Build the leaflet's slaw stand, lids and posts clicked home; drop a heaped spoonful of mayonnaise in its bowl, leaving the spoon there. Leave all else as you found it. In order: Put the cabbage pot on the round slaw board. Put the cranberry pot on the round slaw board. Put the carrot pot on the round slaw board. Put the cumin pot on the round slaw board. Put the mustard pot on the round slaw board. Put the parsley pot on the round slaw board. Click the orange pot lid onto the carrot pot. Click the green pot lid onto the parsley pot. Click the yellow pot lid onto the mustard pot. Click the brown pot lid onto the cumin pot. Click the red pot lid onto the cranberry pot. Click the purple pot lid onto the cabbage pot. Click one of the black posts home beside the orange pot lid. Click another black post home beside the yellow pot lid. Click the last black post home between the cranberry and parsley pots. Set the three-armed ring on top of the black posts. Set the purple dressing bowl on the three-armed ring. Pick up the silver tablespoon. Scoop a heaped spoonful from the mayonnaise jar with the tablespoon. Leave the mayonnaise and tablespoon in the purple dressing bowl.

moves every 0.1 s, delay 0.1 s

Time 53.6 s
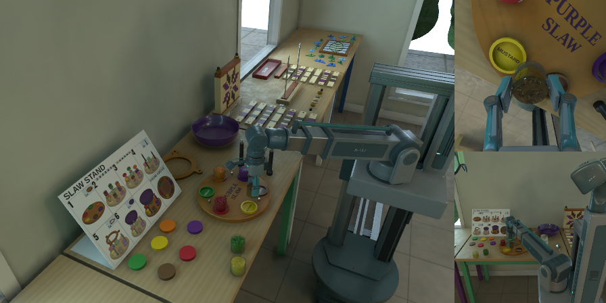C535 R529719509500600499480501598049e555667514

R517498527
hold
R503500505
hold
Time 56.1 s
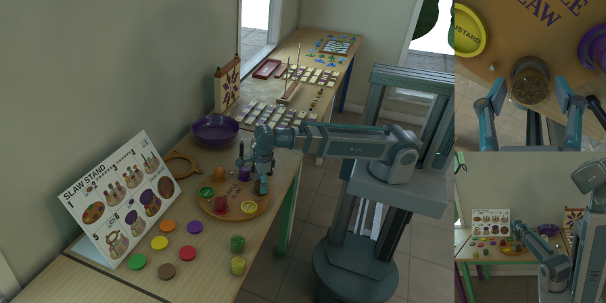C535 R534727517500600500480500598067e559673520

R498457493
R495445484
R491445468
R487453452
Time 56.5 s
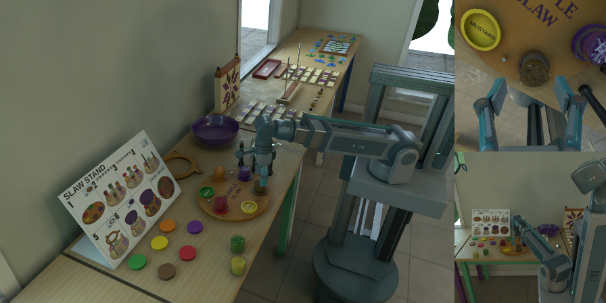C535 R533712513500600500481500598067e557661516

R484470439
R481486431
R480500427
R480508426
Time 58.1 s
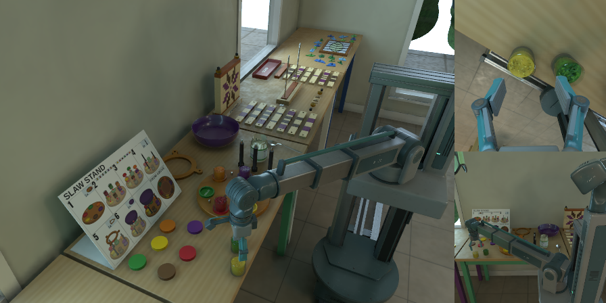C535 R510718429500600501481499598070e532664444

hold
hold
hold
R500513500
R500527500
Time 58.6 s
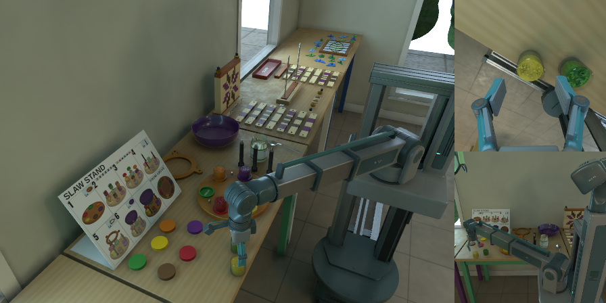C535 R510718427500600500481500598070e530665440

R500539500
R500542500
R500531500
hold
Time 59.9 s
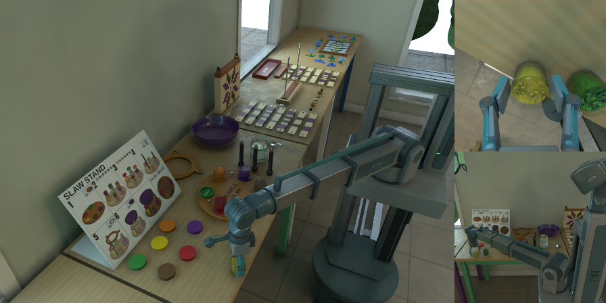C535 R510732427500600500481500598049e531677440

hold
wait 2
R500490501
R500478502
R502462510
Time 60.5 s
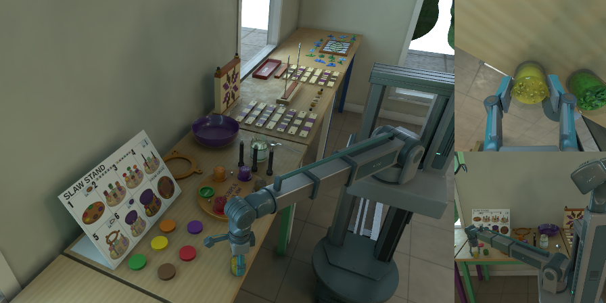C535 R510730427500600500481500598049e531675440

R504452521
R507453537
R510462552
R512478562
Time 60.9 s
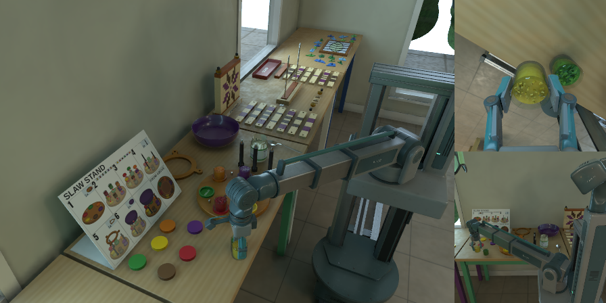C535 R511717434500600500480500598049e532665445

R513490568
R513500570
R513505570
R513508571
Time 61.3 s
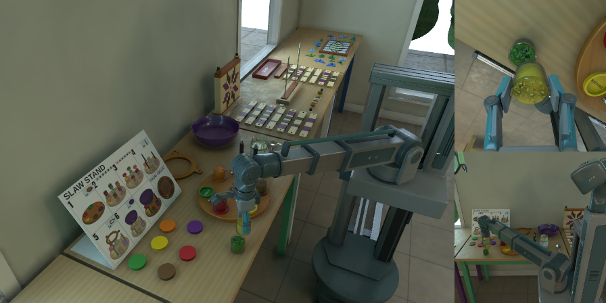C535 R515714456500600500480500598049e536661464

R513510570
R513510570
R513510568
R512508559
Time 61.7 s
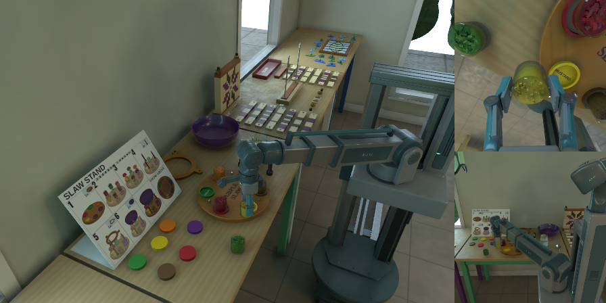C535 R520717481500600500480500598049e543665489

R509506547
R506504530
hold
hold
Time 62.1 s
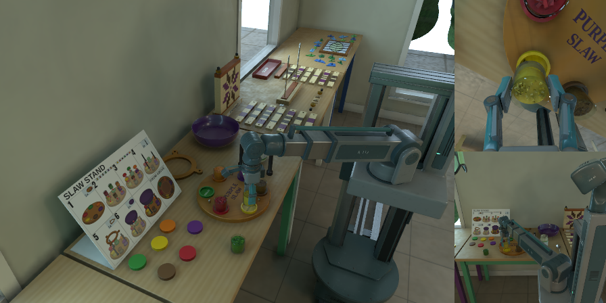C535 R522719493500600500480500598049e546666498

hold
hold
R500508500
R500516500
R500522500
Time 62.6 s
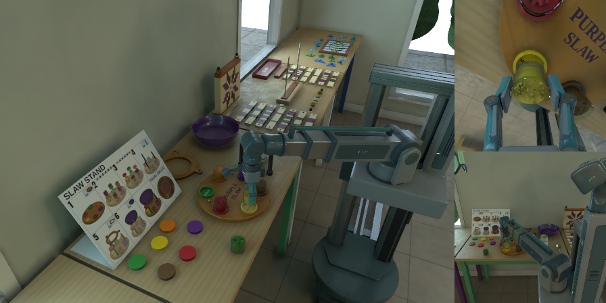C535 R522720493500600500480500598049e546668499

R500522500
R500515500
R500509500
hold
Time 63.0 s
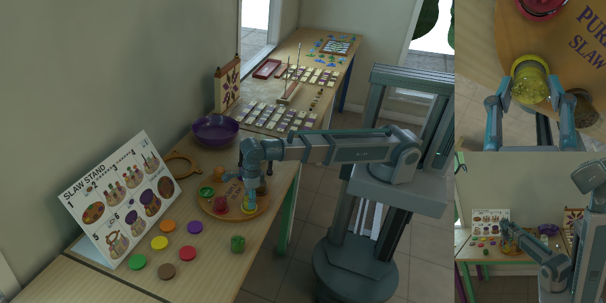C535 R522726493500600500481500598049e546672499

hold
R500501500500500500517
hold
hold
hold
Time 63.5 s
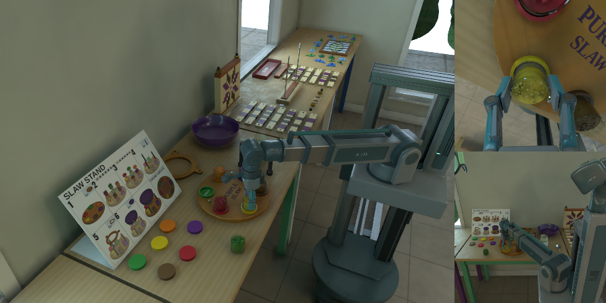C535 R522727493500600500481500598054e546673499

hold
hold
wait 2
R500489500
R500477498
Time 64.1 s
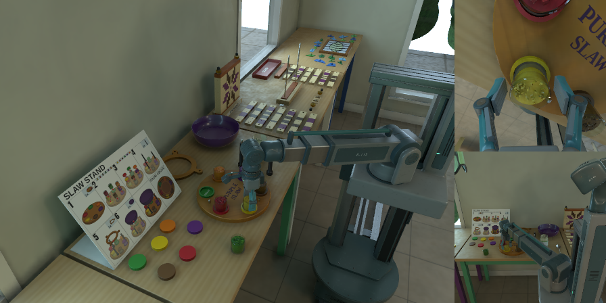C535 R522727493500600500481500598066e546672499

R497462489500498500500
R494456477500496500500
R489463459500493500500
R485477444500492500500
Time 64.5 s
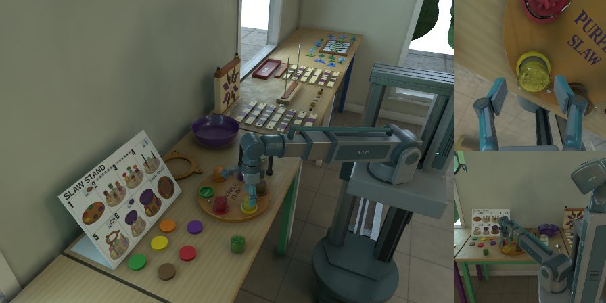C535 R521717491500600500479500598066e545665497

R482492433500491500500
R481502428500491500503
R481508428500491500500
R481511430499491500500
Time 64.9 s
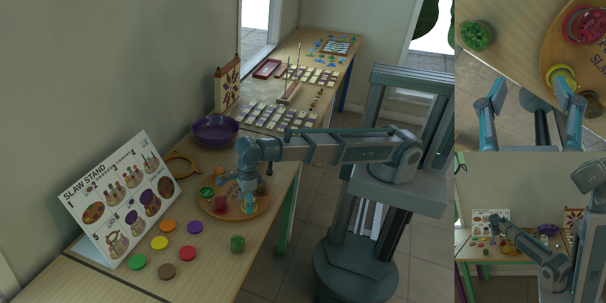C535 R516712471500600501470499595066e539660480

R484514442499493500500
R489515456499495500500
R494512474
hold
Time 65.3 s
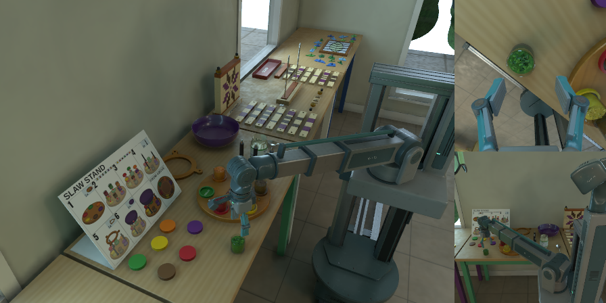C535 R511716452500600500462500592069e533663463

R499503496500499500500
hold
hold
hold
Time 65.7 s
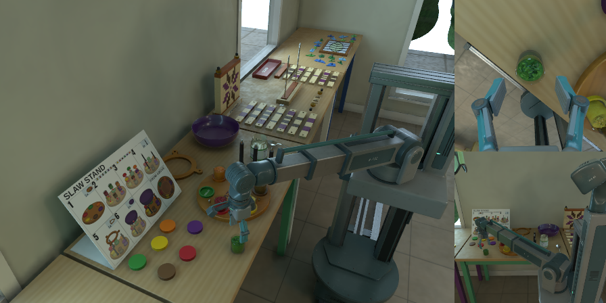C535 R510718449500600500460500592069e532665460

hold
hold
R500500501
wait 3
R500513500
R500526500
R500538500
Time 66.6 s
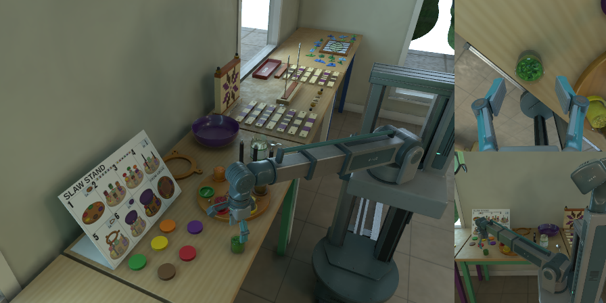C535 R510720449500600500460500592069e532667460

R500541500
R500531500
R500518500
hold
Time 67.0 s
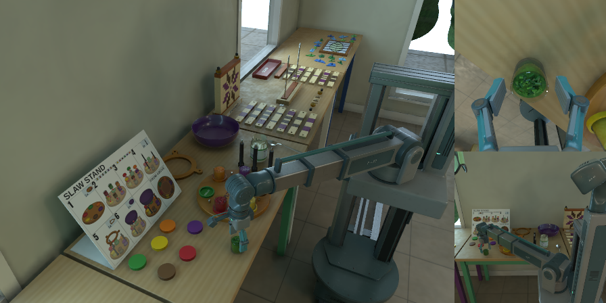C535 R510731449500600500460500592069e532675460

hold
hold
hold
R500500500500500500476
hold
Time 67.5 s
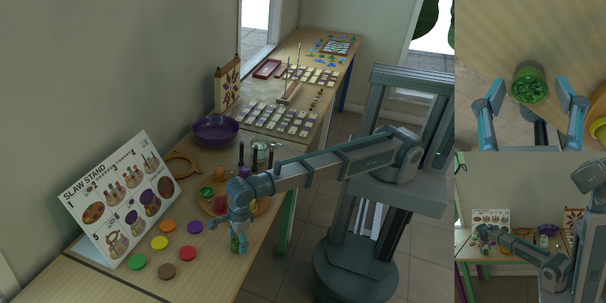C535 R510732449500600500460500592069e532677460

hold
hold
hold
hold
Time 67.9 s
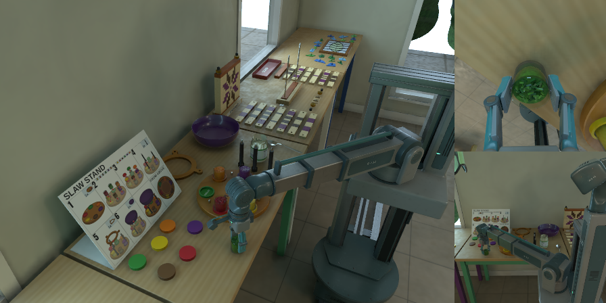C535 R510732449500600500460500592049e532677460

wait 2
R500490500
R499480502
R495465511
R490455522
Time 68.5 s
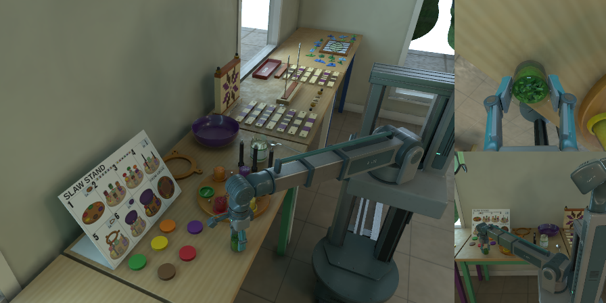C535 R510727449500600500460500592049e532673461

R484455537
R480461547
R476471556
R474478560
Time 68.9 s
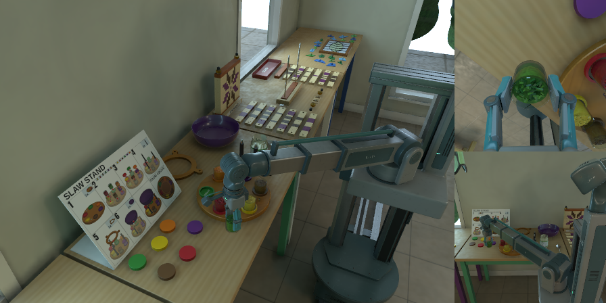C535 R504714463500600500460500592049e527661472

R472484563
R472488564
R472491564
R472492564
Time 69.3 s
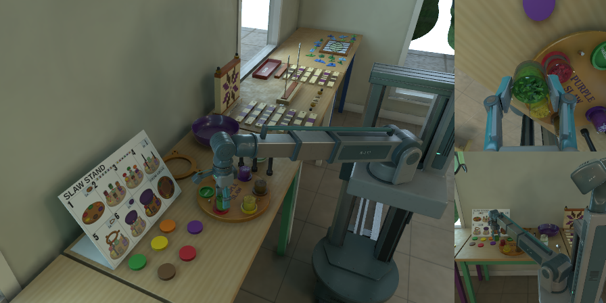C535 R495710483500600500460500592049e519658489

R472495564
R472500564
R472509562
R475519557
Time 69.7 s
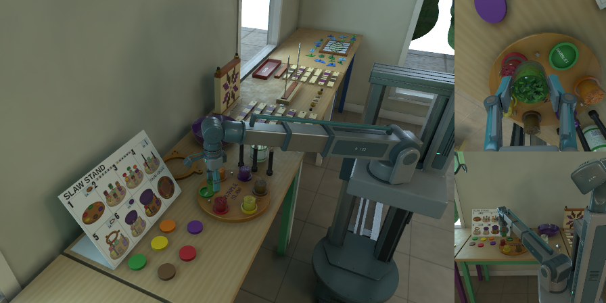C535 R486709503500600500460500592049e510657507

R481527542
R489529527
R494521513
R498512505
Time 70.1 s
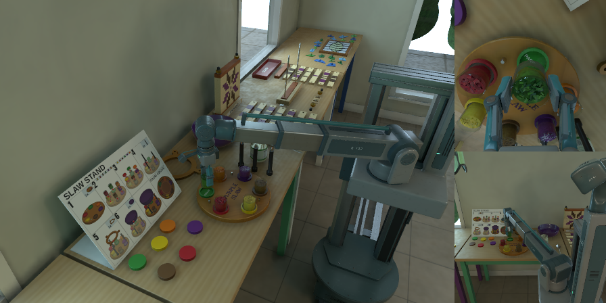C535 R481718514500600500460500592049e505664516

hold
hold
hold
R500508500
R500516500
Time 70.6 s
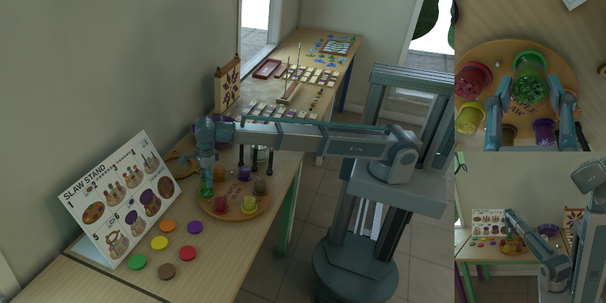C535 R481719515500600500460500592049e505666517

R500522500
R500522500
R500516500
hold
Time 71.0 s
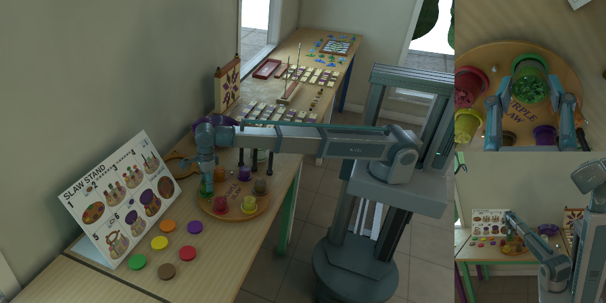C535 R481725515500600500460500592049e505670517

hold
hold
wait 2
R500501500500500500517
hold
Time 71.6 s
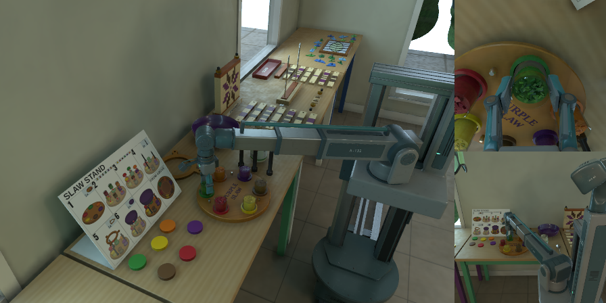C535 R481727515500600500460500592049e505672517

hold
hold
hold
hold
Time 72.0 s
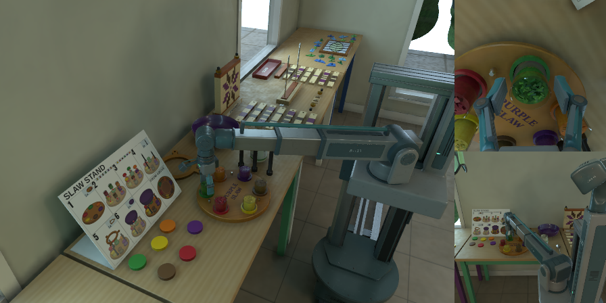C535 R481727515500600500460500592066e505672517

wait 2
R500489500
R500477499
R497461496
R491453490
R479464476
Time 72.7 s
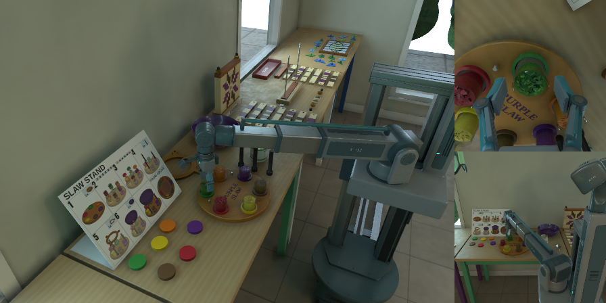C535 R480719514500600500460500592066e505664516

R468484462500500500503
R460504451
R456515446500500500508
R455520445
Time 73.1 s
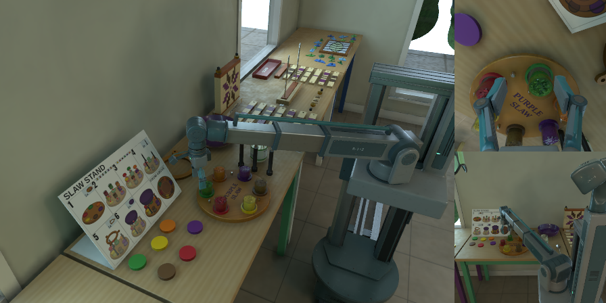C535 R472713505500600500460500592068e497660508

R455521446
R455521446
R457521448499500500500
R463518454
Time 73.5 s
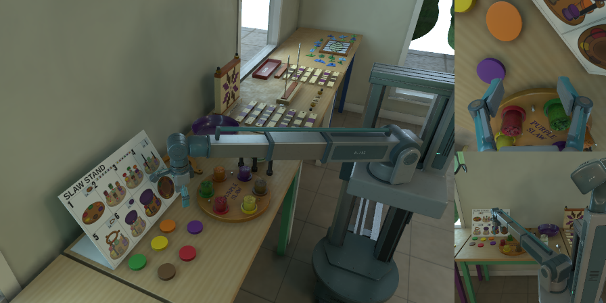C535 R458720487500600501461499592074e482666492

R470514463
R481509476
hold
hold
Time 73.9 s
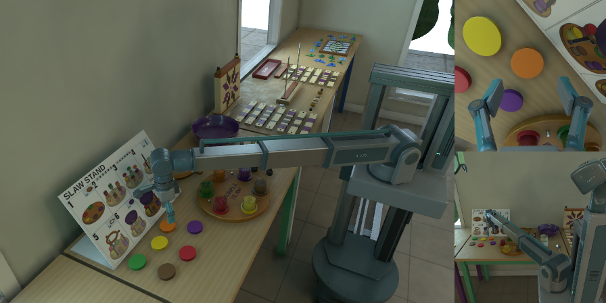C535 R447725474500600500461500592074e471670480

hold
hold
R500512500
R500524500
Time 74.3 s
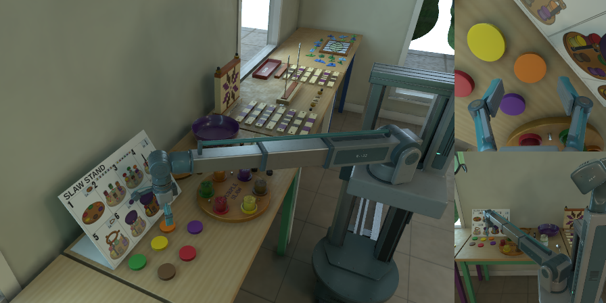C535 R446726473500600500461500592074e470671480

R500535500
R500537500
R500528500
R500516500
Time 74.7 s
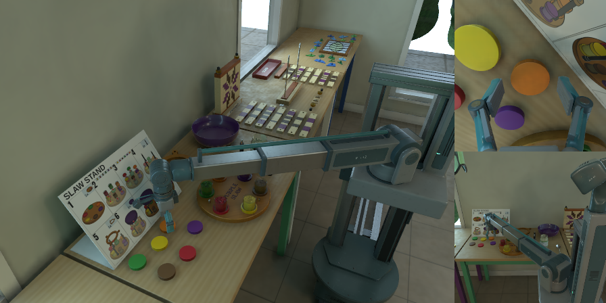C535 R446736473500600500460500592074e470680480

hold
hold
hold
hold
R500500500500500500472
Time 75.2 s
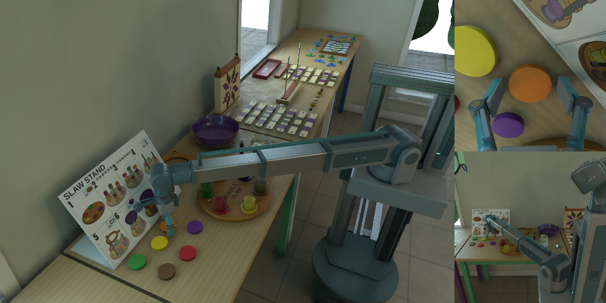C535 R446738473500600500460500592074e471682480

hold
hold
hold
hold
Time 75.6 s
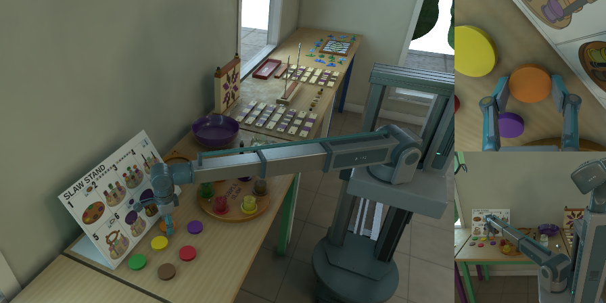C535 R446738473500600500460500592057e471682480

hold
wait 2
R500490501
R501478502500501500500
R506461508500502500500
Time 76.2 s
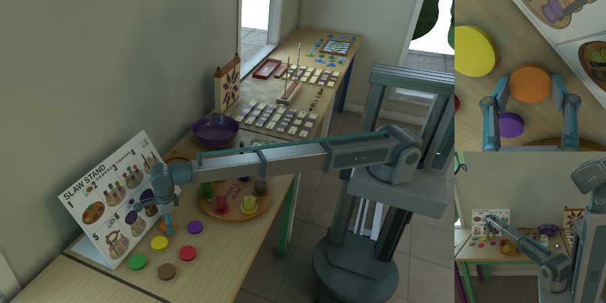C535 R446737473500600500461500592057e471679480

R512450517500504500500
R521449530500504500500
R530457541500505500500
R536470551500505500500
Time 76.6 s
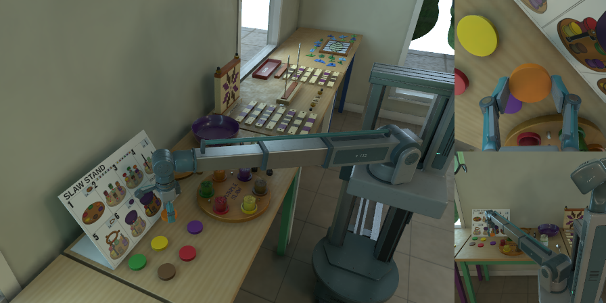C535 R450722479500600500464500593057e476666487

R540481555500505500500
R542490558500505500500
R543496559500505499500
R543499560501505499500
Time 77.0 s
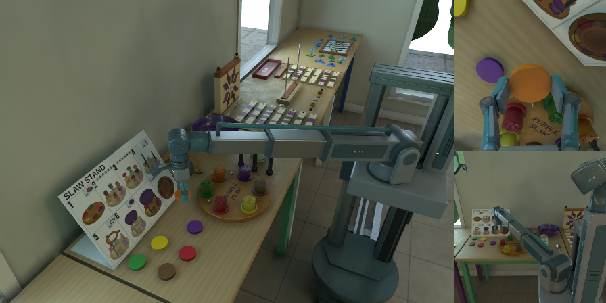C535 R463716497500600499469501595057e489662503

R542501560501505500500
R542501560501505500500
R543501560500505500500
R543501559500504500500
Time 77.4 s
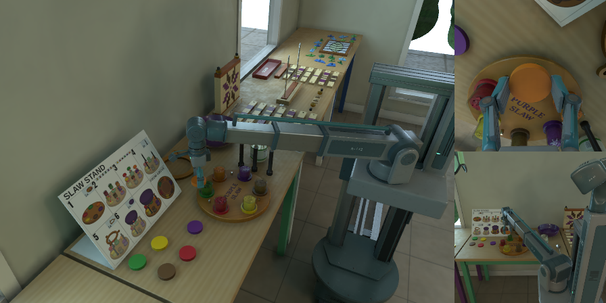C535 R475716514500600500474500597057e500662516

R542501557500504500500
R536501550500504499500
R529501540
R518501525501502499500
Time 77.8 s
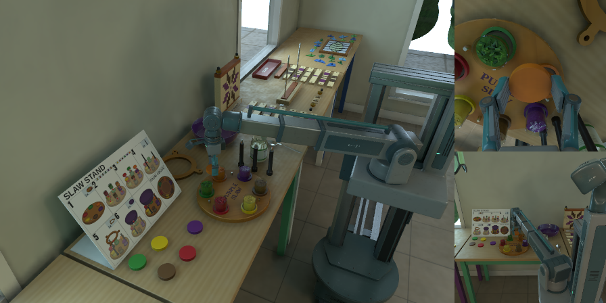C535 R488716532500600499479501598057e513663532

R509501513501501500500
hold
hold
R500500500
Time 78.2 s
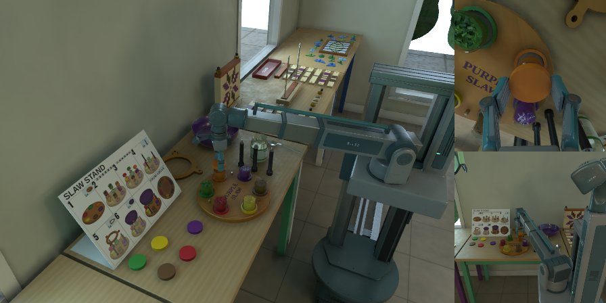C535 R493716539500600500480500598057e517663537

hold
R500503499
R500509500
R500514500
R500518500
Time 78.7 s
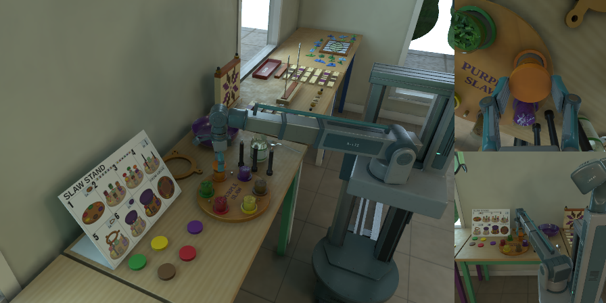C535 R493718539500600500480500598057e517665537

R500518500
R500518500
R499520501
hold
